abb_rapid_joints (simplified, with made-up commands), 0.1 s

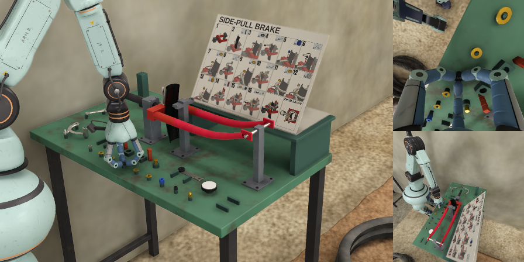R joints 31 22 137 19 13 -36, 251 -175 12, -1 -1 -100, 97 -23 0, 13, tips 0 -14 133, 13 7 133, -13 7 133. Torso joints 245. Base. Camera -912 -1121 826, 78 46 -43, 50 -87 -3
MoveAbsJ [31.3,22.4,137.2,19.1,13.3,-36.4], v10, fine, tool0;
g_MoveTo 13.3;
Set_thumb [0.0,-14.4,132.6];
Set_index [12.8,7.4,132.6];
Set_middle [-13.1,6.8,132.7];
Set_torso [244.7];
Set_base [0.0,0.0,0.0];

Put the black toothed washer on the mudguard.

MoveAbsJ [31.3,22.2,137.2,18.9,13.5,-36.2], v10, fine, tool0;
g_MoveTo 0.0;
Set_thumb [0.0,-8.9,129.1];
Set_index [4.3,2.4,127.1];
Set_middle [-4.7,3.3,127.2];
